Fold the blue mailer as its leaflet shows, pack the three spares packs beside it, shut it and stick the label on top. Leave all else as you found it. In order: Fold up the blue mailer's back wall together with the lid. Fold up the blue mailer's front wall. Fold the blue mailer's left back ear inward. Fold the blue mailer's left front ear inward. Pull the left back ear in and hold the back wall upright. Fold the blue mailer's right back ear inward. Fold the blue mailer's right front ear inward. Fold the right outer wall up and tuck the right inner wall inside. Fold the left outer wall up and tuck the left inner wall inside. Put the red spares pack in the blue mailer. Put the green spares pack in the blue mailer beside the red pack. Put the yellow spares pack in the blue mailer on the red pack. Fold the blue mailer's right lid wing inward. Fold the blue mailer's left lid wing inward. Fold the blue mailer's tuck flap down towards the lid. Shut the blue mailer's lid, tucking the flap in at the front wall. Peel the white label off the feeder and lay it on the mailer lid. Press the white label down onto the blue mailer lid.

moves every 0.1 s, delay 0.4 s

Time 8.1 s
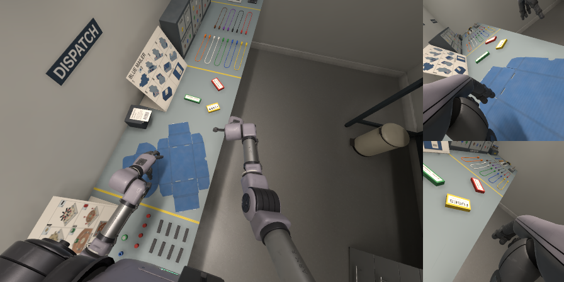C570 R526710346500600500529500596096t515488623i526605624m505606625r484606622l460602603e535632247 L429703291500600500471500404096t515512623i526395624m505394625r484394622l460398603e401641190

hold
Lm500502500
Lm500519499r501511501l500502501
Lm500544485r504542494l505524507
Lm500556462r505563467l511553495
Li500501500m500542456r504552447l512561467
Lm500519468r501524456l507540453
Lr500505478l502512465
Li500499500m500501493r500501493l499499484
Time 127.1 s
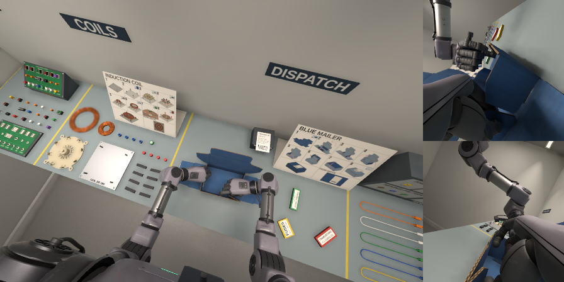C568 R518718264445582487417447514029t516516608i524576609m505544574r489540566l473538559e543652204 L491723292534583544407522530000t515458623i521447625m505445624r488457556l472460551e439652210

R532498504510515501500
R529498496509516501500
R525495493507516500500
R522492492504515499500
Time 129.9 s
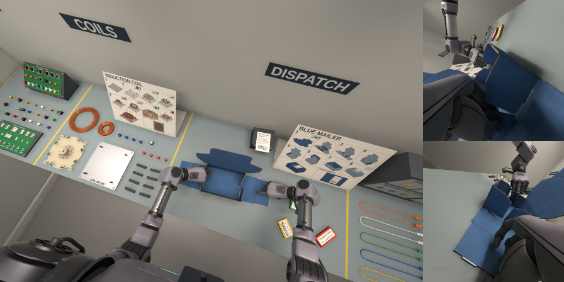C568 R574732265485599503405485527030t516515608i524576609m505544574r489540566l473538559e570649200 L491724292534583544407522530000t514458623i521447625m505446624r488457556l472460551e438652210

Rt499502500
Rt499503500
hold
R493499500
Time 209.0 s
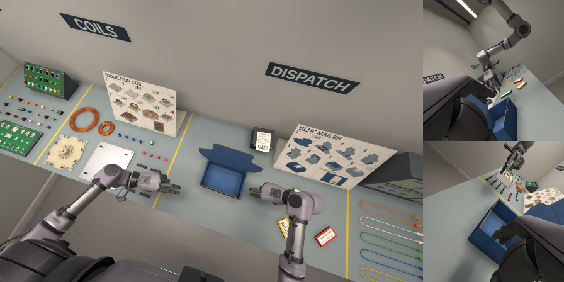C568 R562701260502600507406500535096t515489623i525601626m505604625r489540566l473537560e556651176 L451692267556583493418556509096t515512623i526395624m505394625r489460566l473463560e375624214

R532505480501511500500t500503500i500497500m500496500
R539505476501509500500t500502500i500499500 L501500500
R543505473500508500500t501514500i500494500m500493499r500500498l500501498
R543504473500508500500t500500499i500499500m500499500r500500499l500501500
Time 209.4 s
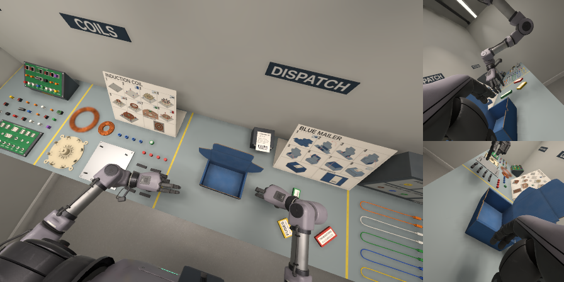C569 R567703255504600505417501556074t515502625i525592626m505591625r489540566l473537560e562646164 L451691266556583493418556510096t515512623i526395624m505394625r489460566l473463560e374623213

R544505473500508500500t500503500i500498500m500498500
R544505472500508500500t500495500i500501500m500503501r500500501l500500501
R544505473500507499500m500502500
R544505473500507499500
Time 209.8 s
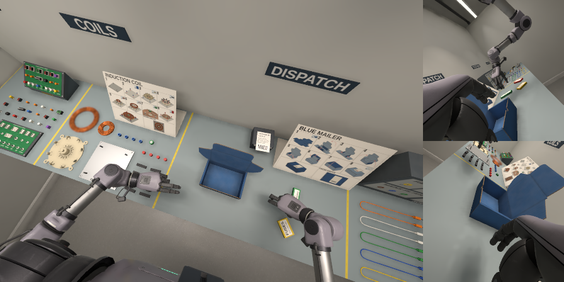C569 R586705243505600505427500568062t515510625i524588626m505586625r489540565l473538558e584632152 L451691266556583493418556509096t515512623i526395624m505394625r489460566l473463560e374623213

R543505473500508500500
R543504473500508500500
R544504473500508500500
R544505473500507500500
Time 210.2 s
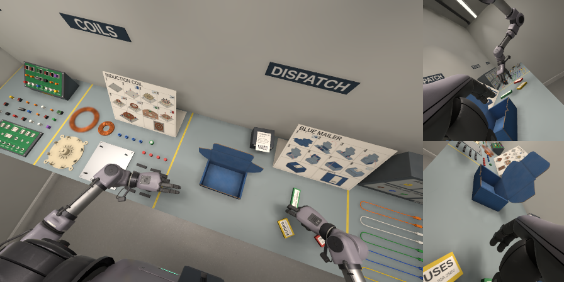C568 R603707234506600504433501574068t515506625i524589626m505588625r489540566l473538560e603614149 L451692267556583493418556509096t515512623i526395624m505394625r489460566l473463560e375624214

R542505474500507500500
R542505473500508500500
R533503479500506500500
R516501490500503500500
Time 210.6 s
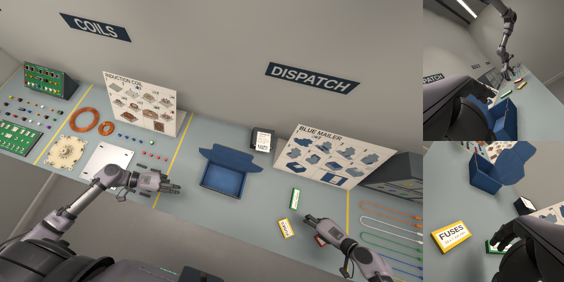C569 R622708221507600504443501582068t515506625i524589626m505589625r489540566l473538560e613600150 L451691266556583493418556509096t515512623i526395624m505394625r489460566l473463560e374623213

hold
hold
hold
R503515500
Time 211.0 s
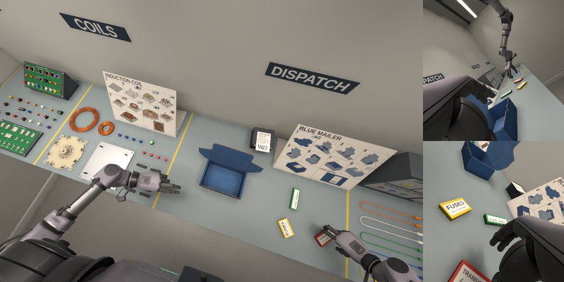C568 R638711213507600504450500587068t515506625i524589626m505589625r489540566l473538560e616599154 L452692267556583493418556509096t515512623i526395624m505394625r489460566l473463560e375624214

R506529500
R503532501
R503527501
R502524500
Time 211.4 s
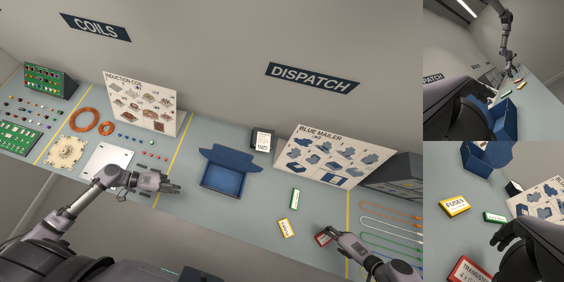C568 R638711213507600503450501587068t515506625i524589626m505589625r489540566l473538560e614603154 L452692267556583493418556509096t515512623i526395624m505394625r489460566l473463560e375624214

R500521499
R500512500
R500504500
hold
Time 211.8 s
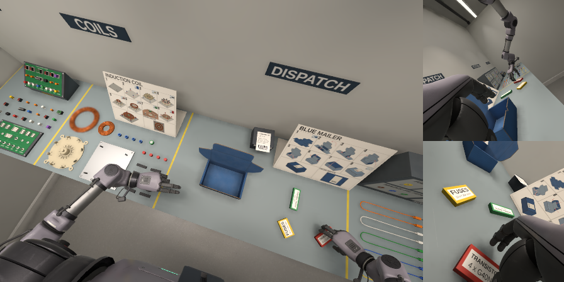C569 R640723211507600504451500587068t515506625i524589626m505589625r489540566l473538560e605618158 L451691266555583493418556510096t515512623i526395624m505394625r489460566l473463560e374623213

Rt500502500i500497500m500496500
Rt500503500i500496500m500495500
Rm500495500
Rt500503500i500496500m500495500
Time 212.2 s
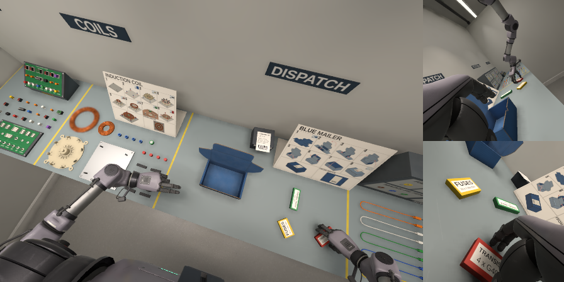C568 R640728213507600504450500587068t515506625i524589626m505589625r489540566l473538560e605622162 L452692267556583493418556509096t515512623i526395624m505394625r489460566l473463560e375624214

Rt500503500i500496500m500495500
Ri500495500m500495500
Rt500503500m500495500
Rt500503500i500495500m500495500
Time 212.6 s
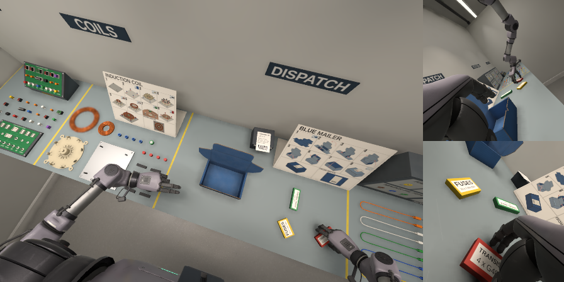C568 R640728213507600504451500587062t515508625i524588625m505583625r489540566l473538560e605622162 L451692267556583493418556509096t515512623i526395624m505394625r489460566l473463560e375624214

Rt500503500i500495500m500495500
Rt499504500m500495500
Ri500495500m500495500
Rt500499500m500500499
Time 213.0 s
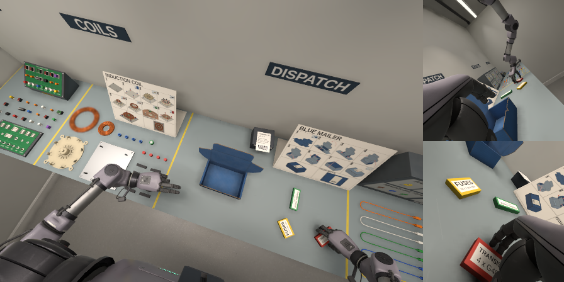C568 R640728213507600504451500587054t516512625i524585625m505576625r489540566l473538560e605621162 L451692267556583493418556509096t515512623i526395624m505394625r489460566l473463560e375624214

Ri500495500
Ri500495500m500501500
hold
Ri500495500
Ri500495500
hold
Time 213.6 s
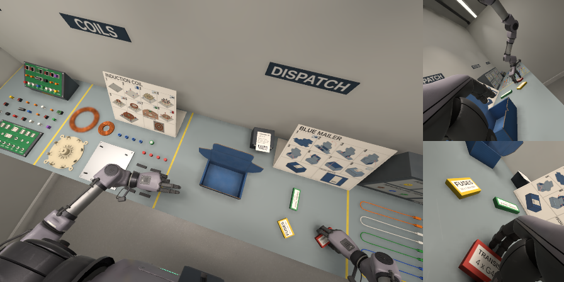C568 R640728213507600504451500587051t515512625i524582625m505574625r489540566l473538560e605621162 L451692267556583493418556509096t515512623i526395624m505394625r489460566l473463560e375624214

Ri500495500
Ri500495500
Ri499494500
hold
Ri499494500
Ri499493500
hold
Ri499492499
Ri499491499
Rt500501500i500496499m500499500
Rt500506499i500495499m500497499r500500499
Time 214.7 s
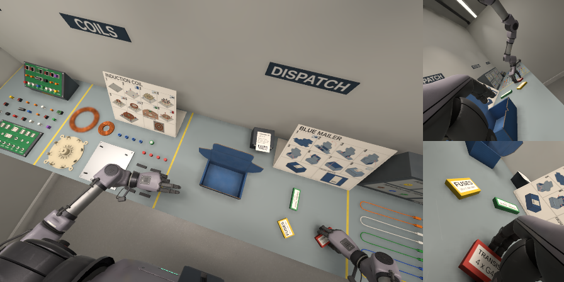C568 R640728213507600504451500587048t515512625i523575626m505575626r489540566l473538560e605621162 L451692267556583493418556509096t515512623i526395624m505394625r489460566l473463560e375624214

Rt500512499i500494499m500495499r500500497l500500498
Rt501514498i499492498m500495498
Rt501512499i499491498r500500497l500500497
Rt501512499i499489498m500494499r500500497
Rm500494499l500500498
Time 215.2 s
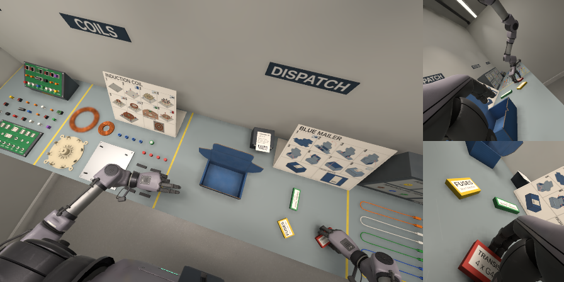C568 R640728213507600504451500587045t515513624i523573626m505573625r489540565l473538559e605621162 L451692267556583493418556509096t515512623i526395624m505394625r489460566l473463560e375624214

Ri499490498r500500497l500500498
hold
Rr500501497l500500498
R501492500
R501476500r500501498l500501498
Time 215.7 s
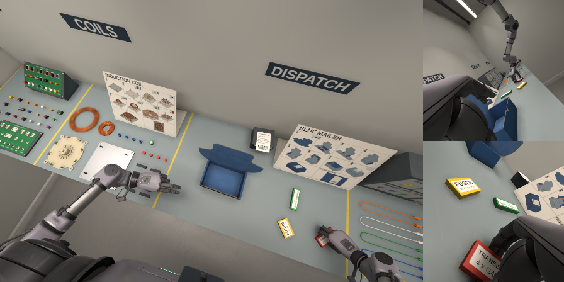C568 R640728213507600504451500587043t515514625i523572626m505572625r489540560l473538555e605621162 L451692267556583493418556509096t515512623i526395624m505394625r489460566l473463560e375624214

R494468504500498500500
R482471509500497500500r500501498l500501498
R468479515500495500500
R459487520500494501500
R455491522500494501500t502513499r500501500l500501499
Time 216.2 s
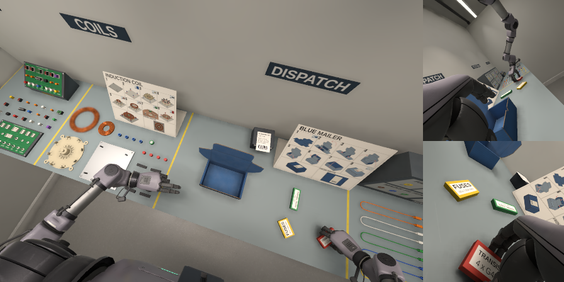C569 R639720211507600503450501587043t515513625i523571626m505572625r488541557l473539553e608612155 L452691266556583493418556509096t515512623i526395624m505394625r489460566l473463560e374623213

R453491523500493500500
R452490523501493500500
R452491524501493501500
R453491523500493501500
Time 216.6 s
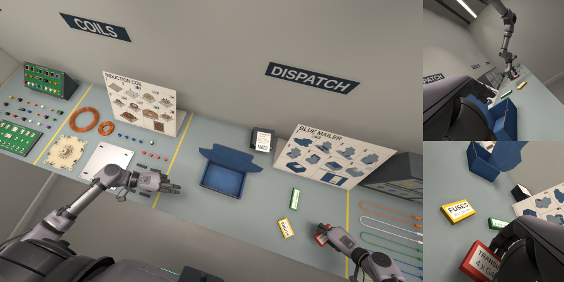C569 R626713218507600503444501583043t515513625i523571626m505572625r488542556l472539552e609606149 L451691266556583493418556509096t515512623i526395624m505394625r489460566l473463560e374623213

R454491523500493500500
R453491523500493500500
R453491523501494500500
R454491522501494500500
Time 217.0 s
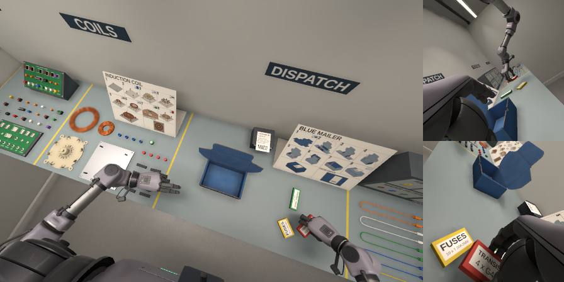C568 R603709231506600504435500576043t515513625i523571625m505571625r488543556l472540551e601615148 L451692267556583493418556509096t515512623i526395624m505394625r489460566l473463560e375624214

R453491522500493500500
R455491522500492501500
R457492522500491501500
R463493518500490500500
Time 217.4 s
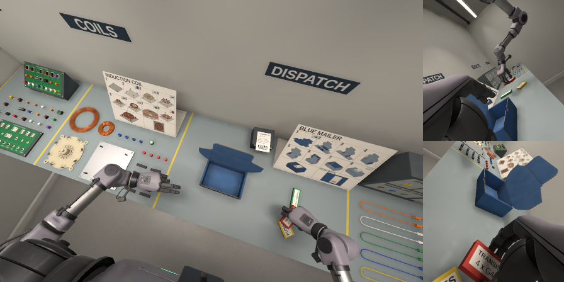C569 R583705239506600506428500570043t515513625i523571625m505571625r488543556l472540551e582630147 L451691266555583493418556510096t515512623i526395624m505394625r489460566l473463560e374623213

R471495514500487500500
R479498510500485500500
R485499508500483501500
R490500505500486501500
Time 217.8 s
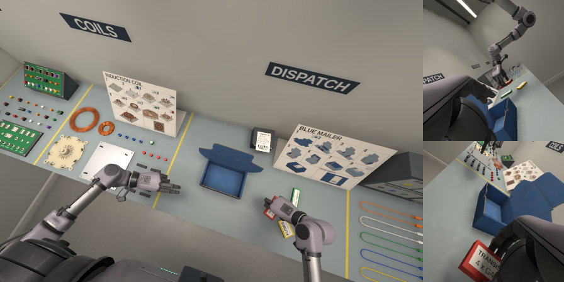C568 R566702249505600506421500561043t515513625i523571625m505571625r488543556l472540551e559645158 L452692267555583493418556509096t515512623i526395624m505394625r489460566l473463560e375624214

hold
R500500500499498500500
hold
hold
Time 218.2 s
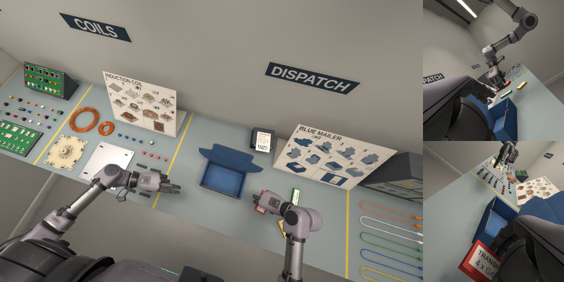C568 R558701253503600508409499541043t515513625i523571625m505571625r488543556l472540551e552649168 L451692267555583493418556509096t515512623i526395624m505394625r489460566l473463560e375624214

hold
B501504501
B505515504
R498500501 B511529509
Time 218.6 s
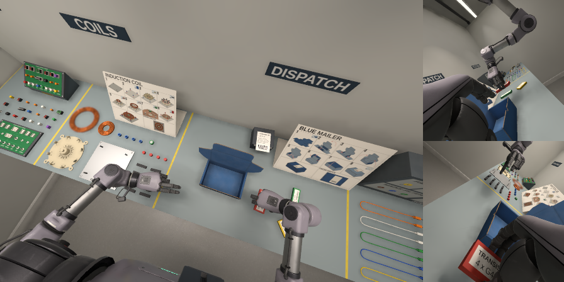C569 R557701251503600507408500538043t515513625i523571625m505571625r488543556l472540551e551649167 L451691266556583493418556510096t515512623i526395624m505394625r489460566l473463560e374623213

B515542512
B518551515
B518552515
B517549514
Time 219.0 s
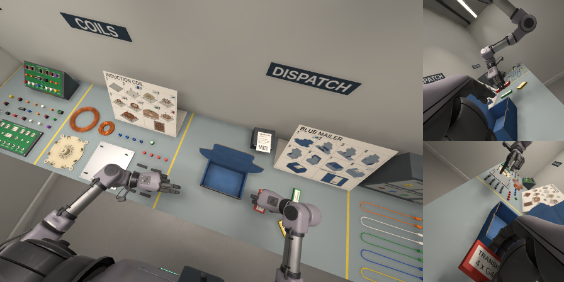C569 R559703253503600507407500538043t515513625i523571625m505571625r488543556l472540551e551651170 L453693266556583493418556509096t515512623i526395624m505394625r489460566l473463560e374626214

B514539511
B509526507
hold
hold
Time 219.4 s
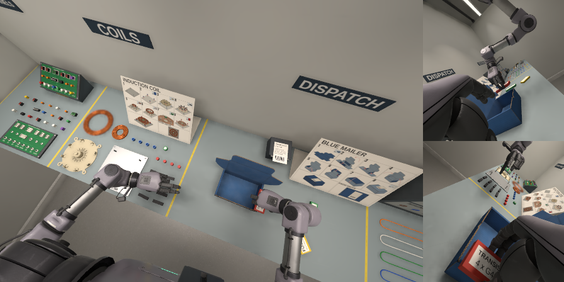C569 R552700255502600507407500537043t515513625i523571625m505571625r488543556l472540551e545648173 L447690268556583494417556508096t515512623i526395624m505394625r489460566l473463560e368623215

hold
hold
Rt500513498i499492499
hold
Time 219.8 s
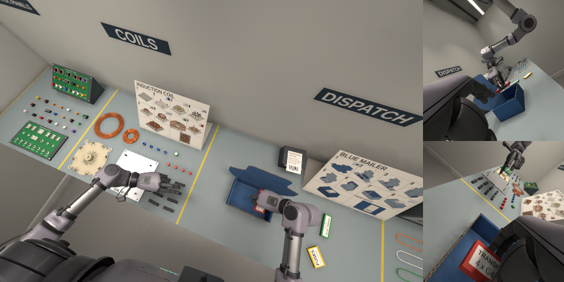C568 R557703253503600507407500538043t515513625i523571625m505571625r488543556l472540551e552651169 L451693267556583493418556509096t515512623i526395624m505394625r489460566l473463560e375626214

hold
R500503500
R501518501501500500500
R501534502501500499500
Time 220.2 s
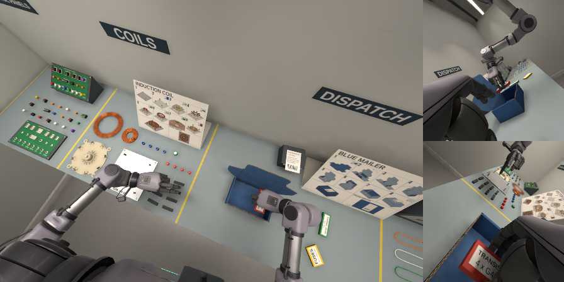C569 R559702254503600507407500538043t515513625i523571626m505571625r488543556l472540551e553650170 L453693268556583493418556509096t515512623i526395624m505394625r489460566l473463560e376625215

R500541501501500499500
R500538501
R500532500t502513498
R500525500
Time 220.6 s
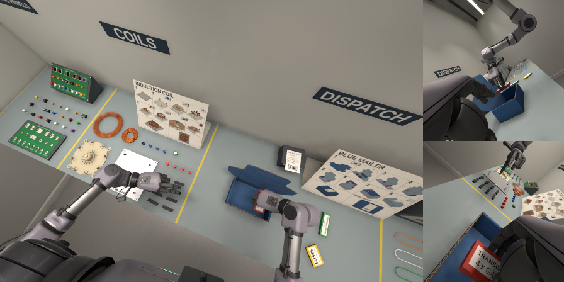C569 R559708255503600508407500538043t514513624i523571626m505571625r488543556l472540551e552651172 L453693268556583493418556509096t515512623i526395624m505394625r489460566l473463560e376625215

R500520500
R500515500
R500508499
hold
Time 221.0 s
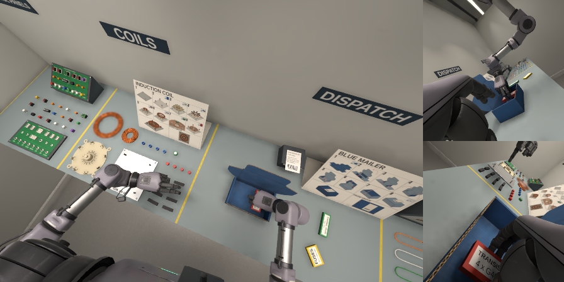C569 R559723255503600508407500538043t515513624i523571626m505571625r488543556l472540551e550652175 L453693268556583493418556509096t515512623i526395624m505394625r489460566l473463560e376625215

R500500500
hold
Rt501510500i500494499m500497499
Rt500503500i500498500m500499500
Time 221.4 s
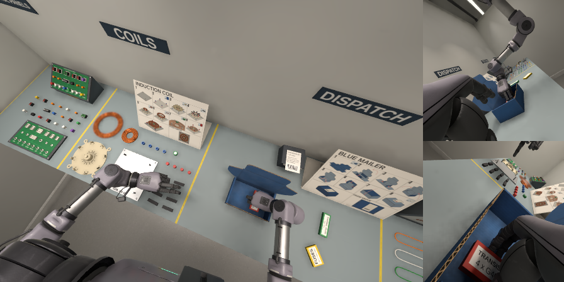C569 R559728255503600508407500538043t515513624i523571626m505571625r488543556l472540551e550652176 L453693268556583493418556509096t515512623i526395624m505394625r489460566l473463560e376625215

Rt500499500i500501500m500501500
hold
Ri500501500m500501500
Rt500499500i500501500m500501500
Rt500497500i500503500m500503500
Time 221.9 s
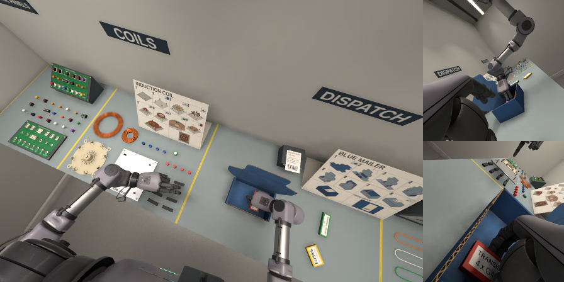C569 R559728255503600508407500538044t515512624i523571626m505572625r488543556l472540551e550652177 L453693268556583493418556509096t515512623i526395624m505394625r489460566l473463560e376625215

Rt500494500i501509499m500509500r500499503l500499502
Ri501513499m500510500r500498506l501498505
Rt500498500i501509499r500497507l501498506
Rt500501500i500504500r500499506l500499505
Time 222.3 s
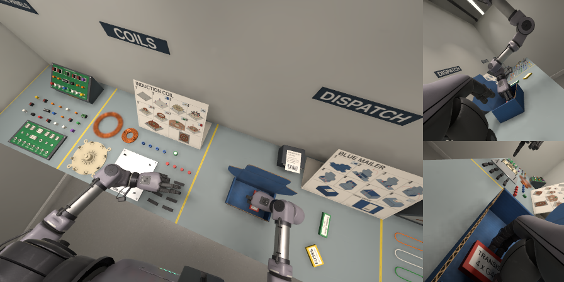C569 R559728255503600508407500538047t515511624i523573626m505573625r488543556l472540551e550652177 L453693268556583493418556509096t515512623i526395624m505394625r489460566l473463560e376625215

Rt500503500r500500504l500500504
R500497500t500503500i500499500r500500503
R500481500t500503500
R501465500
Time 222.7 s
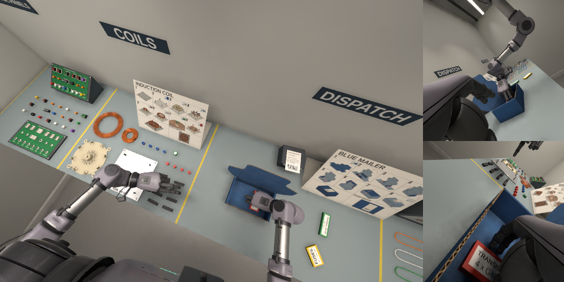C569 R559728255503600508407500538063t515506624i524585625m505583625r489540562l473538556e550652176 L453693268556583493418556509096t515512623i526395624m505394625r489460566l473463560e376625215

R501458499
R504459498
R517468491t500501500i500499500m500499500
R531481484
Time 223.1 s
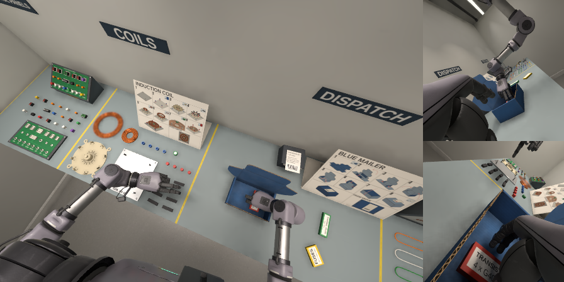C569 R559723255503600508407500538059t515509624i524584625m505584625r489540566l473538559e550652174 L453693268556583493418556509096t515512623i526395624m505394625r489460566l473463560e376625215

R543490477
R547494475500501501500
R547496474
R548496474500501500500
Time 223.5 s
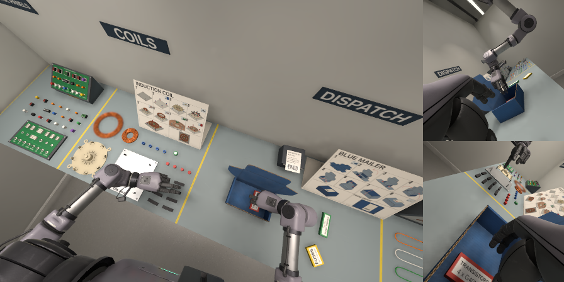C569 R563708253504600508407500538058t515510624i524583625m505583625r489540566l473538559e561648166 L453693268556583493418556509096t515512623i526395624m505394625r489460566l473463560e376625215

R547497476
R549498478
R550501482
R550504486500501500500
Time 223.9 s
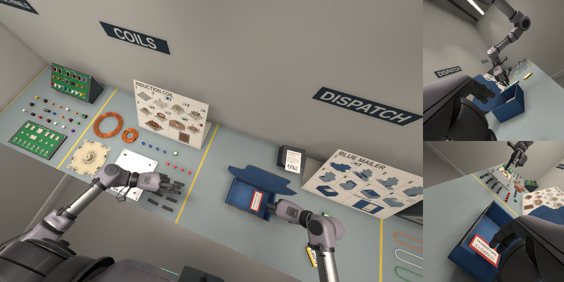C569 R583705242503600508408500539057t515511624i524583625m505583625r489540566l473538559e591631156 L453693268556583493418556509096t515512623i526395624m505394625r489460566l473463560e376625215

R550507489
R552509490500501500500
R552510492
R551510493
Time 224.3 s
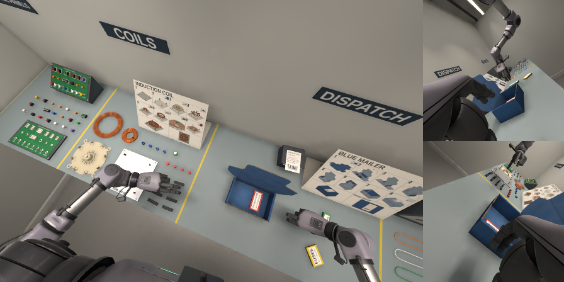C569 R604705233503600508408500539057t515511624i524583625m505583625r489540566l473538559e609615156 L453693268556583493418556509096t515512623i526395624m505394625r489460566l473463560e376625215

R553510493499501499500
R549509493
R529506495
R509503498500500500500
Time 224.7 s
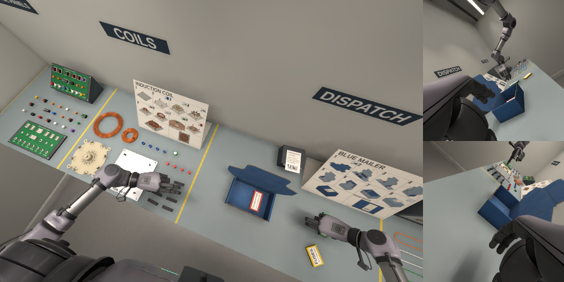C569 R629709229503600509409499540057t515511624i524583625m505583625r489540566l473538559e612616165 L453693268556583493418556509096t515512623i526395624m505394625r489460566l473463560e376625215

hold
R500500500
R500500500 B500499500
R497500501 L497500501 B500497500
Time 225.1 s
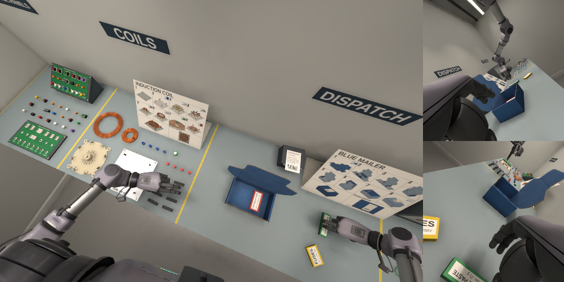C569 R642712227503600508409500541057t515511624i524583625m505583625r489540566l473538559e612620174 L453693268556583493418556509096t515512623i526395624m505394625r489460566l473463560e376625215

R494500502 L494500502 B500494500
R492500502 L492500502 B500492500
R493500501 L493500502 B500491500
R495499501 L495500501 B500493500
